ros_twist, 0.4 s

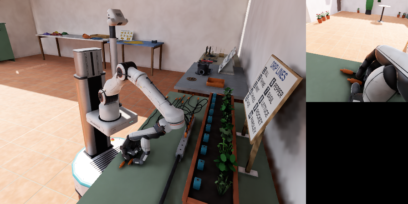R 610 -266 801, 10 -50 -86, -96 -28 6, 5, tips 25 48 155, 25 86 157, 9 61 105, -14 57 94, -30 55 85. Base. Camera 1108 -687 1420, -60 68 -43, 74 67 3

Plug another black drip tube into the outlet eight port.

twist: {linear: {x: 0.000, y: 0.002, z: -0.009}, angular: {x: 0.00, y: 0.00, z: 0.00}}
gripper: {position: 0.004}
thumb: {thumb_x: 0.000, thumb_y: 0.000, thumb_z: 0.000}
index: {index_x: 0.000, index_y: 0.000, index_z: 0.000}
middle: {middle_x: 0.000, middle_y: 0.000, middle_z: 0.000}
ring: {ring_x: 0.000, ring_y: 0.000, ring_z: 0.000}
little: {little_x: 0.000, little_y: 0.000, little_z: 0.000}
cmd_vel: {linear: {x: 0.000, y: 0.000}, angular: {z: 0.000}}
